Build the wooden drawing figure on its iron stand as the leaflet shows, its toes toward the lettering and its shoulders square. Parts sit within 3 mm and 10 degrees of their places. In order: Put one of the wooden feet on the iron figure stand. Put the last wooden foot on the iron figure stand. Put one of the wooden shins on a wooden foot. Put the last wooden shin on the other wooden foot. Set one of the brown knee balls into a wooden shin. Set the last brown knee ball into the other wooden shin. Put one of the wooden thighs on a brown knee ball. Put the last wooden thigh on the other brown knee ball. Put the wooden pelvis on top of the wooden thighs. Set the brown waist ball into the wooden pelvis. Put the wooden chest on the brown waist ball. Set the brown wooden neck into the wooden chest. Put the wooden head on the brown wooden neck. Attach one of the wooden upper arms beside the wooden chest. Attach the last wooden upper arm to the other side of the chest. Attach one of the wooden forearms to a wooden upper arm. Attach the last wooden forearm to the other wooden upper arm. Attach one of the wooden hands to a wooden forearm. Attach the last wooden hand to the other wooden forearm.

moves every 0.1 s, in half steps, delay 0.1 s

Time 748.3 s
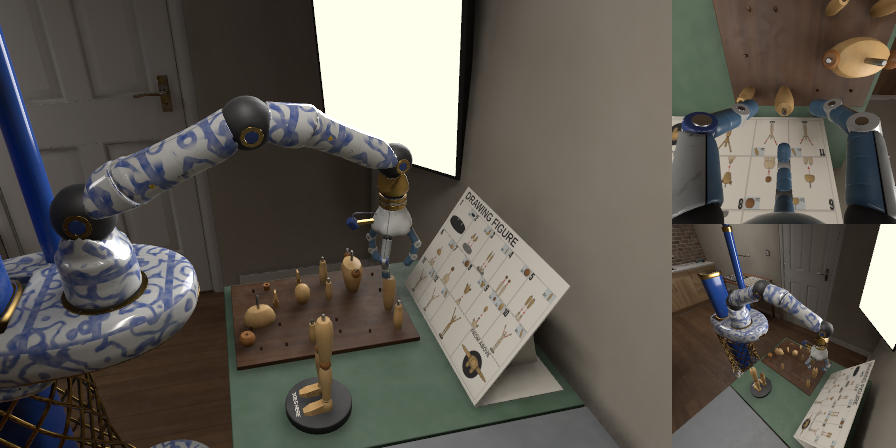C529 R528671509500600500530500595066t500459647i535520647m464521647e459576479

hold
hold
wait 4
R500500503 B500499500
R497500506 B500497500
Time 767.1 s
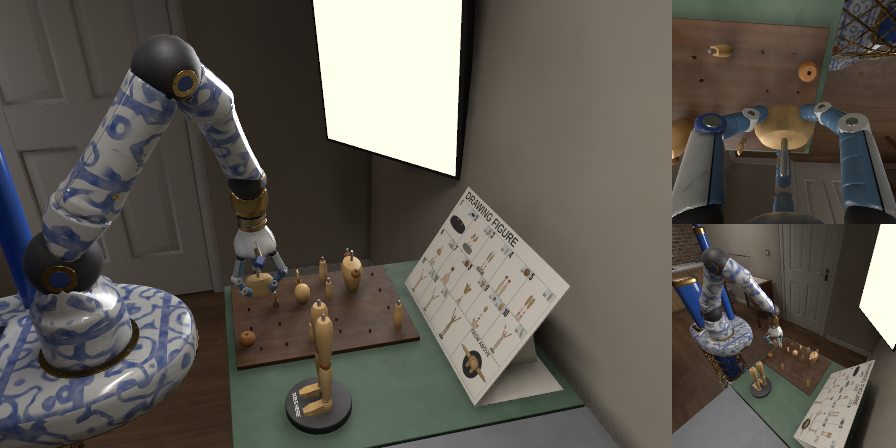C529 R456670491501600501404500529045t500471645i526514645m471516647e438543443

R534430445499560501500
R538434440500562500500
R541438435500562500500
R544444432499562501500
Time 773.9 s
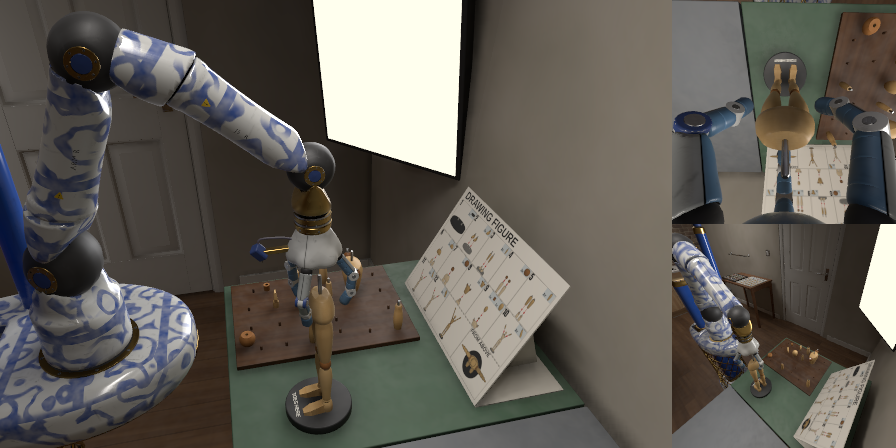C529 R490641436500600500529500596079t500453646i541524646m458524646e423533422

R499440499
R499424501
R491434510
R480456519
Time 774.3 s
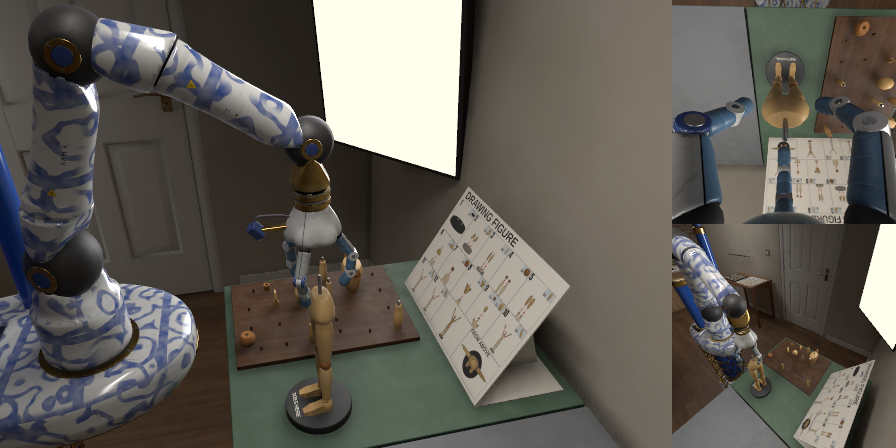C529 R489629436501600500529500596079t500453646i541524646m458524646e416531423

R465482536
R450506552
R444526558
R443542559
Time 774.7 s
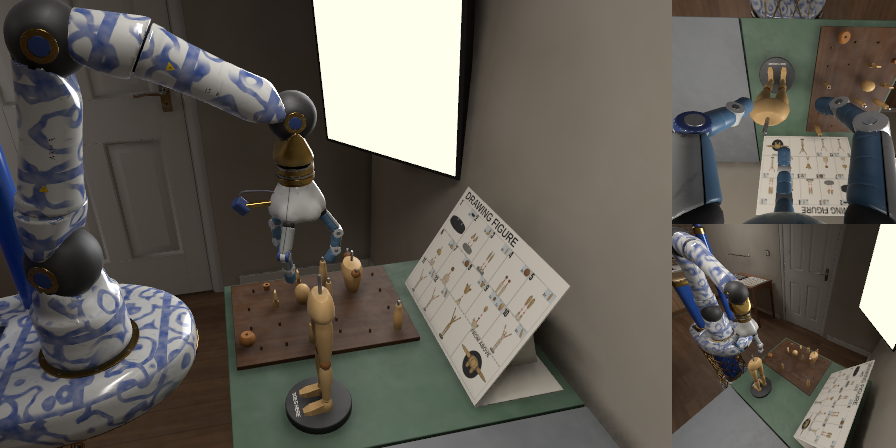C529 R482624443501600500529500596079t500453646i541524646m458524646e409529426

R446556556
R450564552
R453572549
R455576549
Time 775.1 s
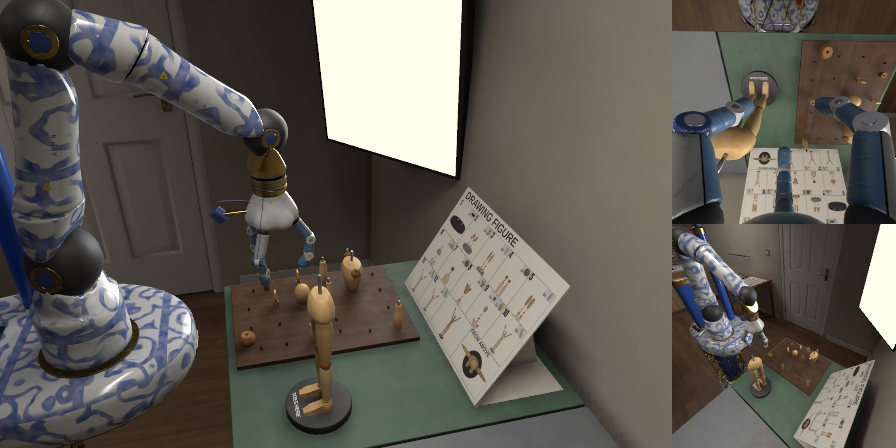C529 R469636456500600499529501596079t500453646i541524646m458524646e407529428

R458578546
R459580541503502500500
R461580540
R464582540
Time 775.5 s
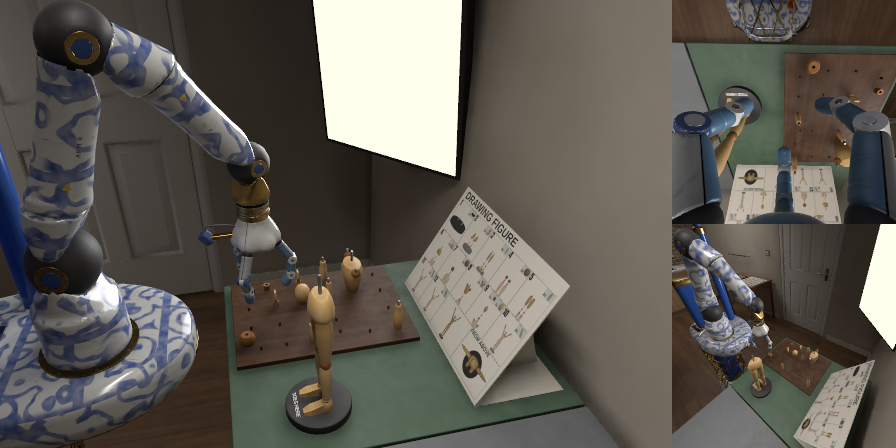C529 R460654466500600500529500596079t500453646i541524646m458524646e417531431

R465584538
R466586537
R469584534
R473584529
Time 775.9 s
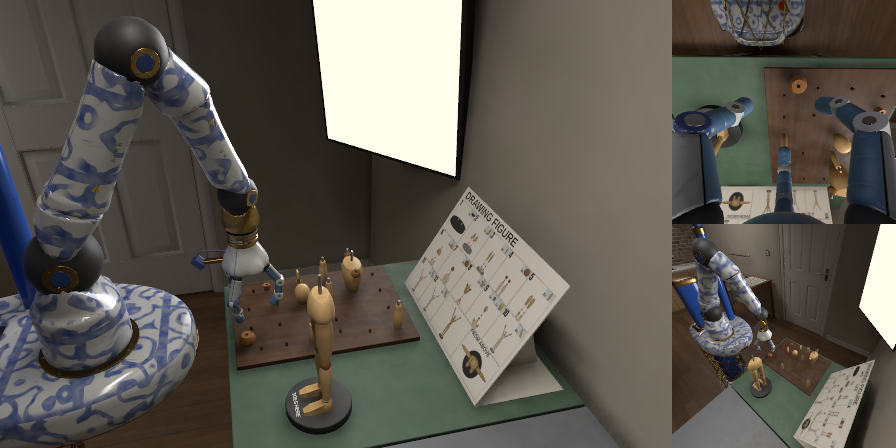C529 R452673475500600500530500596079t500453646i541524646m458524646e430539443

R481570521
R489554509
R499530501
R500510500
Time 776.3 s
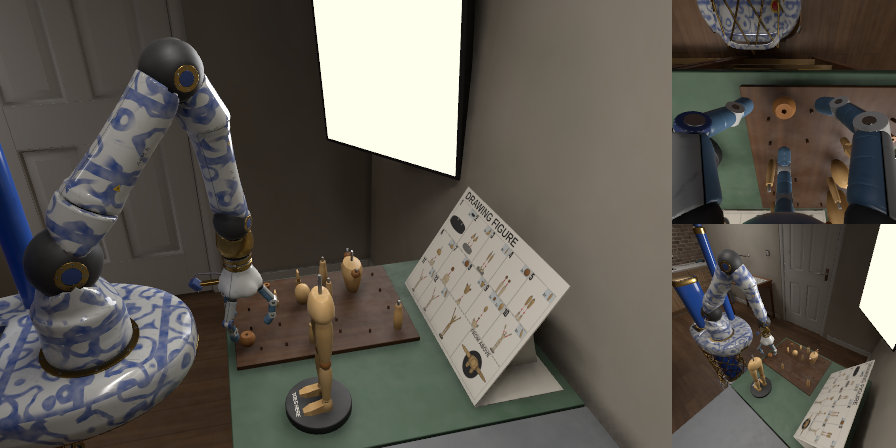C529 R447689480500600500530500595079t500453646i541524646m458524646e437548459

hold
hold
hold
hold
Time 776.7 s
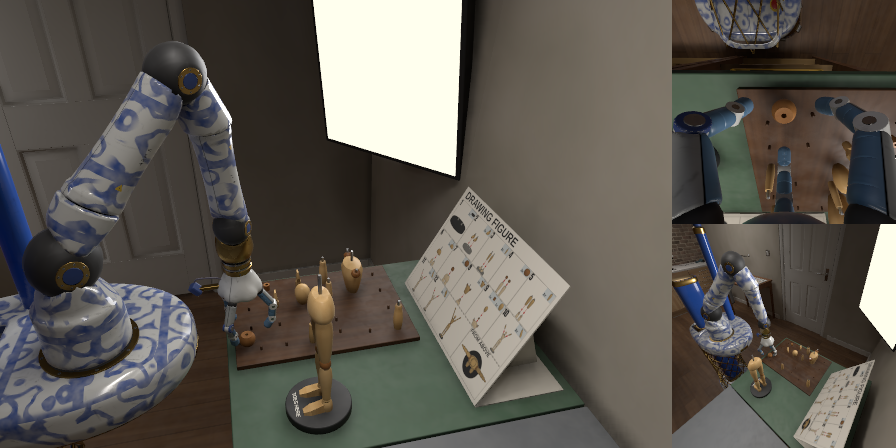C529 R447691480500600501530499596079t500453646i541524646m458524646e437549460

hold
R501506499t500504500i497498500m503498500
R503512500t500505500i496498500m504497500
R501512501i496498500
R500512500t500504500i496498500m504497500
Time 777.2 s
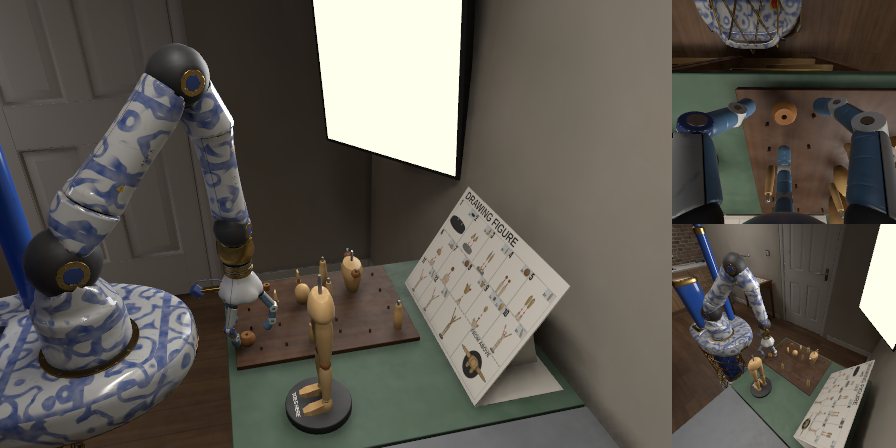C529 R447693480500600501529499596073t500456646i539522646m461523646e437550461

R500512500t500504500i496498500m504498500
R500512500t500504500i496498500m504498500
R500512500t500504500i496498500m504498500
R500512500t500504500i496498500m504498500
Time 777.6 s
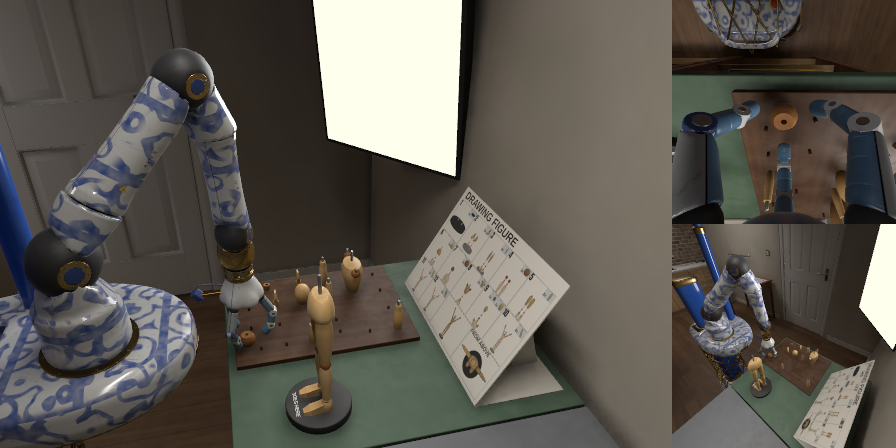C529 R447695480500600501530499596064t500461646i535520646m465520646e438553464

R501512499t500504500i496498500m504498500
R500510500t500504500i496498500m504498500
R500510500t500504500i496498500m504498500
R500510500t500504500i496498500m504498500
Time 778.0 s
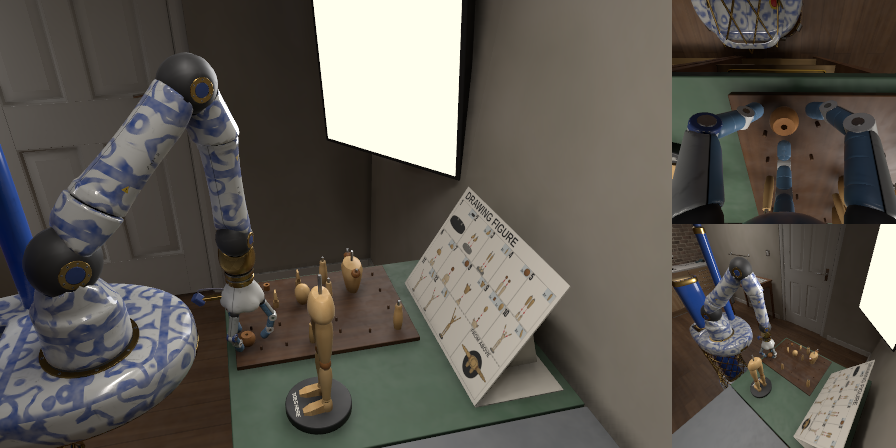C529 R447698480500600501530499596054t500466646i530518646m469518646e439555466

R500506500t500504500i496498500m504498500
Rt500504500i496498500m504498500
Rt500504500i497498500m503498500
Rt500504500i497498500m503498500
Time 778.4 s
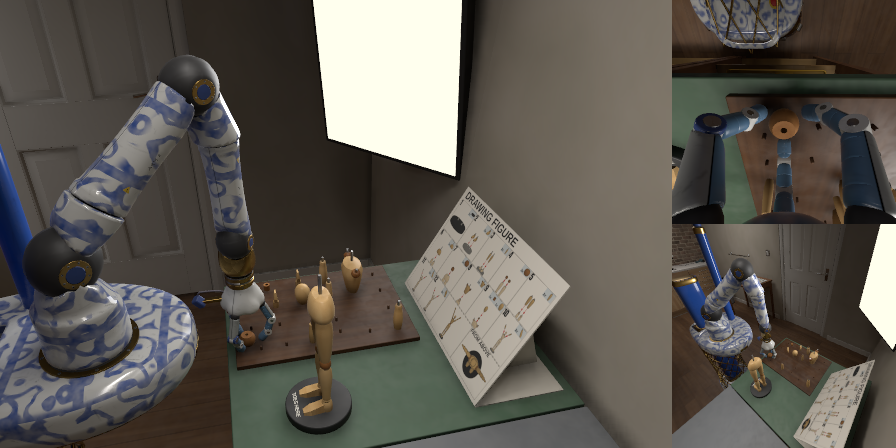C529 R447699480500600501530499596044t500471646i526516646m474516646e439556467

Rt500504500i497498500m503498500
Rt500504500i497498500m503498500
Ri497498500m503498500
Rt500504500i497498500m503498500
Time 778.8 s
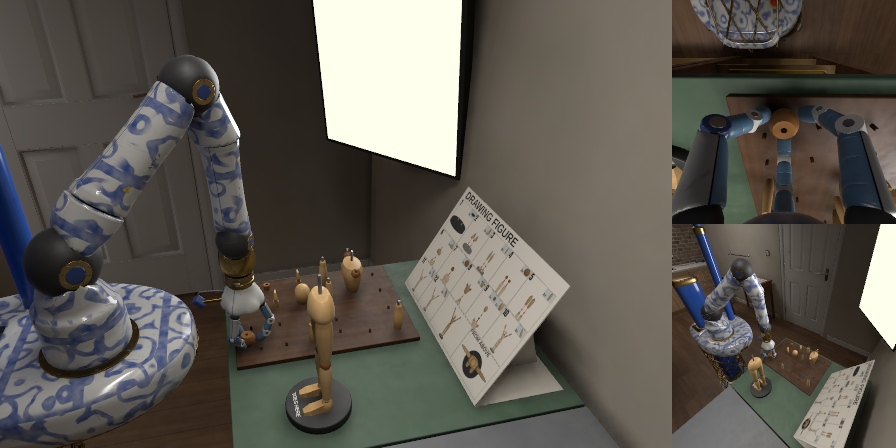C529 R447699480500600501530499596036t500475646i523513646m477514646e439556467

Ri497498500m503498500
Rt500504500i497498500m503498500
Rt500504500i496498500m504498500
Rt500501500i498499500m501499500
Rt500504498i493496497m507496497
Rt500508496i488493494m512493494
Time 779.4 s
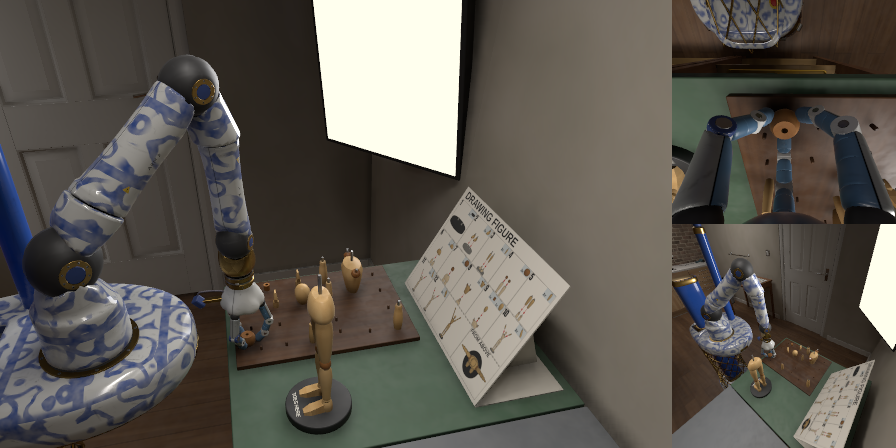C529 R447699480500600501530499596029t500479647i520512647m480512647e439556467

Rt500510495i487492493m513492493
Rm512493494
hold
R500496500
R500476500
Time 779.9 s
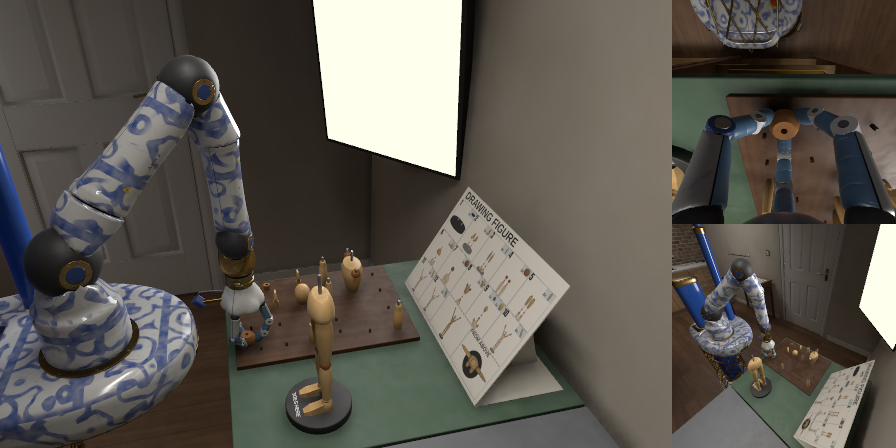C529 R447699480500600501530499596027t500479646i519511646m481511646e439556467

R501452499
R507428493
R514412485
R522406476
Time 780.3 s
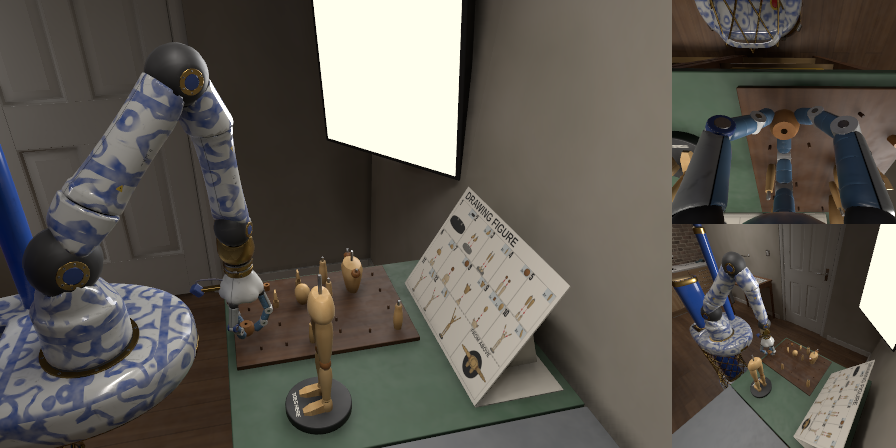C529 R448689479500600501530499596027t500479646i519511646m481511646e437548458

R528406469
R537410463499500501500
R543412458
R546416456
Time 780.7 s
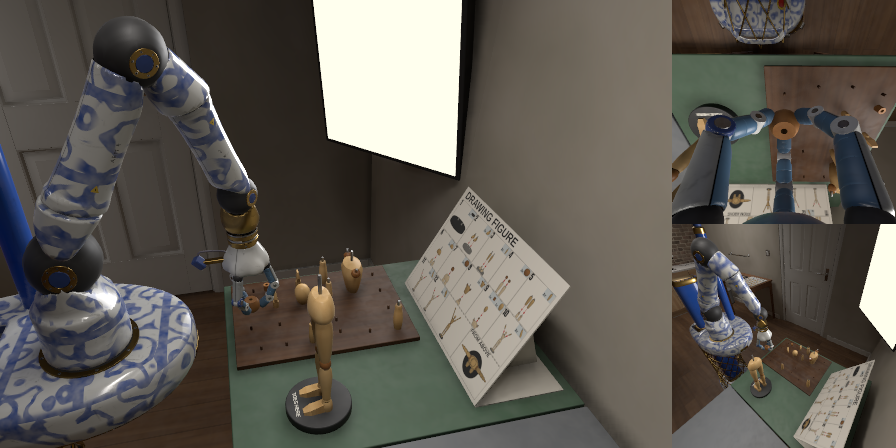C529 R455668473501600501530499596026t500479646i519511646m481511646e427536438

R549418453
R550422451
R552424450
R553424448i489492494
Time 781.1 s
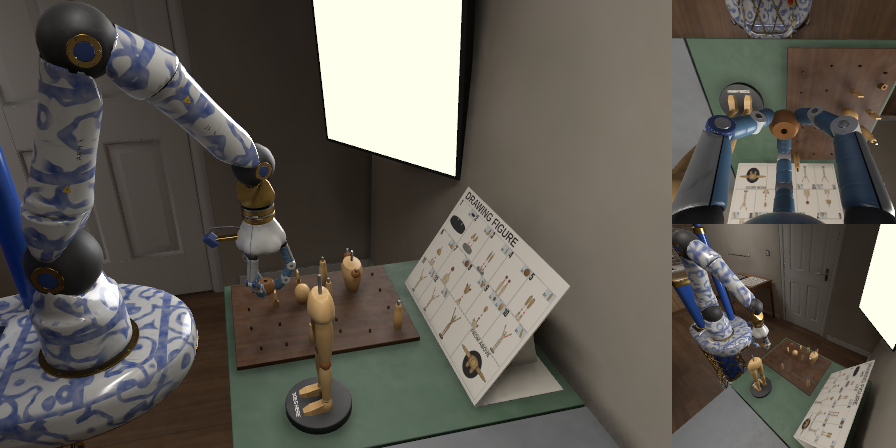C529 R465650462501600500530499596027t500479646i519511646m481511646e416531429

R553422448
R553424448
R554426447
R556426445
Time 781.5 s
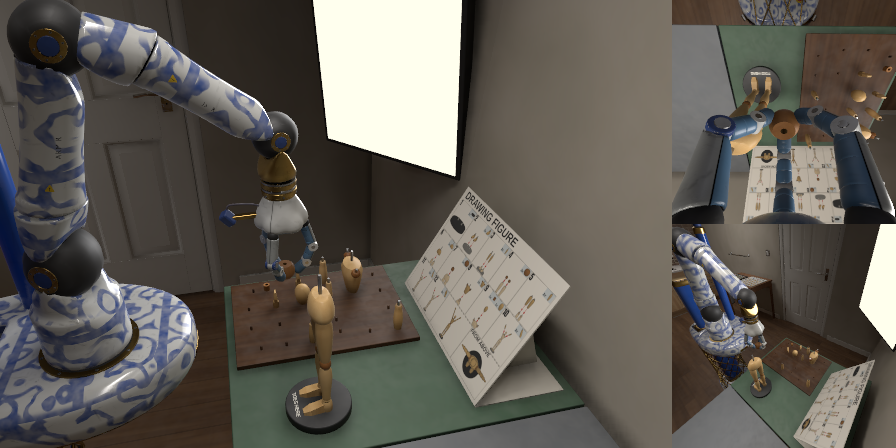C529 R477632451500600500529500596027t500479646i519511646m481511646e410529426

R554428447
R549440453
R539458463
R524484476
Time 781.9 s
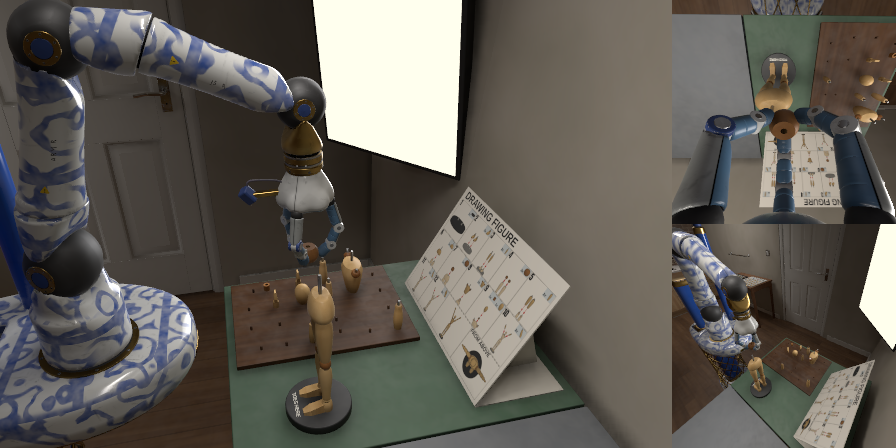C529 R488617440500600500529500596027t500479646i519511646m481511646e412530424

R512506490m511492495
R503510497
R500504500
R500500500
